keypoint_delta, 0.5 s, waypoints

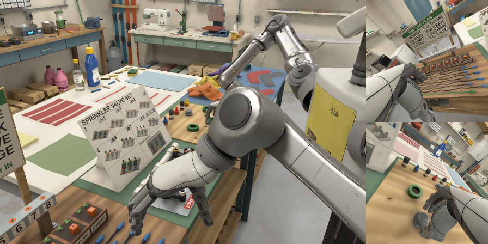R 160 673 1290, 0 100 0, -65 0 76, 41, tips 14 22 134, 26 79 135, 7 79 135, -11 43 71. L -14 388 383, 0 100 0, 100 0 4, 104, tips 9 10 133, 25 -112 135, 7 -113 135, -11 -113 131. Base. Camera 1567, 0 46 89, 100 -1 0

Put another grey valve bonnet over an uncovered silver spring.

R500518501498500504504500497t499499500i500500500m500499500r500500500 L500500500 B500500500
